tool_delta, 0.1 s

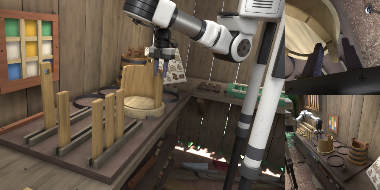R 101 208 1043, 3 100 -4, 82 -5 -57, 33. Base. Camera 430, 3 29 96, 100 -10 0

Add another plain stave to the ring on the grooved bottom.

R498501482500500500500 B500500500
